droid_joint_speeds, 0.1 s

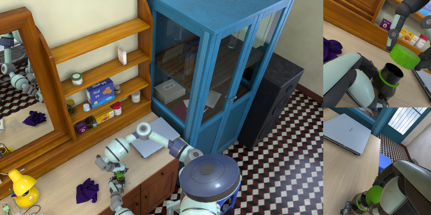R joints 97 32 -110 82 109 -110 -162, 505 -248 144, 0 0 -100, -86 -51 0, 37, tips 15 20 124, 24 71 125, 6 74 125, -10 43 56. L joints 41 0 -60 68 75 -30 27, 509 -248 45, -37 -80 -47, -90 43 -1, 50, tips 15 -12 125, 23 -76 126, 6 -76 125, -11 -43 55. Torso joints 372. Camera 249 665 1744, 1 -69 -72, -100 -7 5

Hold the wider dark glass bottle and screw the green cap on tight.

[0.04, 0.00, 0.00, 0.03, 0.02, -0.02, 0.00, 0.77, 0.000, 0.000, 0.000, 0.000, 0.000, 0.000, 0.000, 0.000, 0.000, 0.000, 0.000, 0.000, 0.01, 0.02, 0.00, 0.06, -0.05, -0.01, 0.08, 0.64, 0.000, 0.000, 0.000, 0.000, 0.000, 0.000, 0.000, 0.000, 0.000, 0.000, 0.000, 0.000, -0.015]
